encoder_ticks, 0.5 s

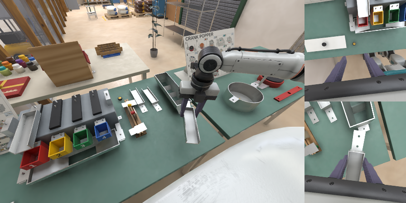R joints 88 78 -91 125 88 -87 80, 354 -332 937, 0 1 -100, -54 -84 -1, 50. L joints 127 78 -101 125 111 -106 49, 320 334 1091, 0 0 -100, 0 -100 0, 61. Torso joints 389. Base. Head -27 46. Camera 141 -37 1358, 61 -32 -72, -46 -89 0
3050,2932,1008,3470,3047,1057,2957,50,3496,2937,895,3471,3314,844,2607,61,389,0,0,2048,1739,2575

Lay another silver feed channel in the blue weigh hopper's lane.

3051,2929,1010,3469,3049,1054,2959,46,3496,2940,895,3473,3314,842,2611,61,389,0,0,2181,1739,2575
